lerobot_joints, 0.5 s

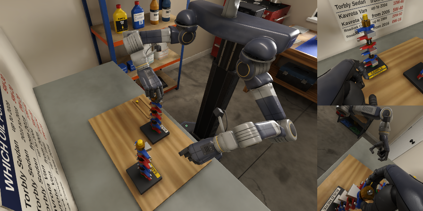R joints 25 88 -69 85 105 -79 -30, 459 7 288, -1 -1 -100, 0 100 -1, 37, tips 15 21 125, 23 73 125, 6 73 125, -10 40 62, -22 39 58. L joints 77 54 -67 101 79 -77 10, 470 261 187, -8 -46 -88, -98 18 0, 23, tips 16 -20 106, 17 -73 107, 6 -44 74, -10 -41 66, -21 -39 60. Torso joints 586. Base. Camera 792 462 808, -43 -55 -72, -79 61 1
{"right_j1.pos": 25.3, "right_j2.pos": 88.3, "right_j3.pos": -69.2, "right_j4.pos": 84.7, "right_j5.pos": 105.2, "right_j6.pos": -78.9, "right_j7.pos": -30.1, "right_grip.pos": 39, "right_thumb_x.pos": 14.8, "right_thumb_y.pos": 20.6, "right_thumb_z.pos": 124.7, "right_index_x.pos": 23.5, "right_index_y.pos": 72.9, "right_index_z.pos": 125.4, "right_middle_x.pos": 6.0, "right_middle_y.pos": 72.6, "right_middle_z.pos": 125.4, "right_ring_x.pos": -9.8, "right_ring_y.pos": 39.8, "right_ring_z.pos": 62.4, "right_little_x.pos": -21.7, "right_little_y.pos": 39.4, "right_little_z.pos": 57.7, "left_j1.pos": 77.0, "left_j2.pos": 53.9, "left_j3.pos": -66.5, "left_j4.pos": 101.4, "left_j5.pos": 79.3, "left_j6.pos": -76.7, "left_j7.pos": 10.2, "left_grip.pos": 24, "left_thumb_x.pos": 16.4, "left_thumb_y.pos": -20.4, "left_thumb_z.pos": 106.3, "left_index_x.pos": 16.7, "left_index_y.pos": -73.3, "left_index_z.pos": 107.4, "left_middle_x.pos": 6.1, "left_middle_y.pos": -43.6, "left_middle_z.pos": 74.2, "left_ring_x.pos": -9.7, "left_ring_y.pos": -40.5, "left_ring_z.pos": 66.1, "left_little_x.pos": -21.1, "left_little_y.pos": -38.7, "left_little_z.pos": 59.8, "t1.pos": 586.2, "forward.pos": 0.0, "left.pos": 0.0, "turn_left.pos": 0.0}

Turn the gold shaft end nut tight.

{"right_j1.pos": 10.7, "right_j2.pos": 89.5, "right_j3.pos": -68.3, "right_j4.pos": 60.2, "right_j5.pos": 116.7, "right_j6.pos": -103.6, "right_j7.pos": -77.6, "right_grip.pos": 39, "right_thumb_x.pos": 15.0, "right_thumb_y.pos": 20.7, "right_thumb_z.pos": 124.8, "right_index_x.pos": 23.4, "right_index_y.pos": 72.8, "right_index_z.pos": 125.4, "right_middle_x.pos": 6.0, "right_middle_y.pos": 72.7, "right_middle_z.pos": 125.3, "right_ring_x.pos": -9.8, "right_ring_y.pos": 40.3, "right_ring_z.pos": 65.6, "right_little_x.pos": -20.8, "right_little_y.pos": 39.5, "right_little_z.pos": 59.3, "left_j1.pos": 77.2, "left_j2.pos": 53.6, "left_j3.pos": -66.8, "left_j4.pos": 101.6, "left_j5.pos": 79.1, "left_j6.pos": -76.6, "left_j7.pos": 10.1, "left_grip.pos": 24, "left_thumb_x.pos": 16.6, "left_thumb_y.pos": -20.2, "left_thumb_z.pos": 106.9, "left_index_x.pos": 16.7, "left_index_y.pos": -73.4, "left_index_z.pos": 107.3, "left_middle_x.pos": 6.1, "left_middle_y.pos": -43.4, "left_middle_z.pos": 73.8, "left_ring_x.pos": -9.8, "left_ring_y.pos": -40.6, "left_ring_z.pos": 66.1, "left_little_x.pos": -20.9, "left_little_y.pos": -38.6, "left_little_z.pos": 59.8, "t1.pos": 588.4, "forward.pos": -0.1, "left.pos": 0.0, "turn_left.pos": 0.0}
